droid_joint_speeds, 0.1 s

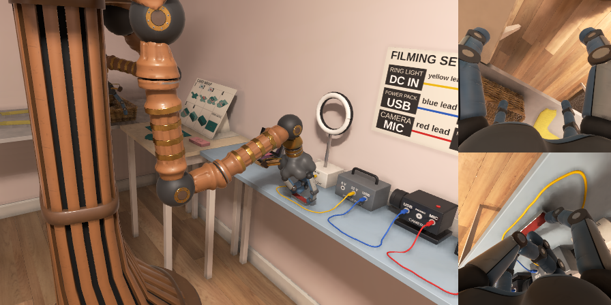R joints 13 0 -16 115 1 -96 -3, 611 -205 30, 34 4 -94, 93 11 34, 0, tips 0 33 116, 40 0 180, 0 -6 152, -40 -1 180. L joints 40 57 86 99 -57 -98 -46, 72 831 107, 0 0 -100, 0 -100 0, 195, tips 0 110 179, 110 0 179, 0 -110 179, -110 0 179. Torso joints 383. Camera -146 -1084 599, 43 83 -35, 90 -44 5

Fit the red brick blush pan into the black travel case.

[0.00, 0.03, 0.00, 0.05, 0.01, -0.08, 0.01, 1.00, 0.000, 0.000, 0.000, 0.000, 0.000, 0.000, 0.000, 0.000, 0.000, 0.000, 0.000, 0.000, 0.00, 0.00, 0.00, 0.00, 0.00, 0.00, 0.00, 0.00, 0.000, 0.000, 0.000, 0.000, 0.000, 0.000, 0.000, 0.000, 0.000, 0.000, 0.000, 0.000, 0.000]
